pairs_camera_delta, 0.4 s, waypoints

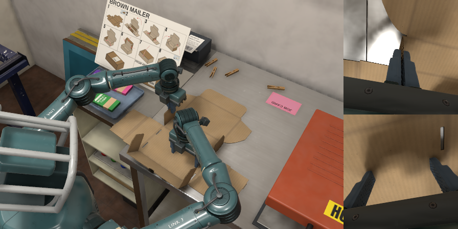R 49 150 1240, 1 66 75, 79 45 -41, 91. L 0 -21 1335, 6 62 78, 79 46 -42, 2. Base. Camera 1041, 0 -66 -75

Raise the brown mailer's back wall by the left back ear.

R: position x=+0 y=+13 z=+12 rotation rx=-0.8 ry=-0.1 rz=-0.7 grip=+1 | L: position x=-18 y=+9 z=-25 rotation rx=-0.1 ry=-0.2 rz=-0.1 grip=+2 | base forward=+0 left=+0 turn_left=+0.0
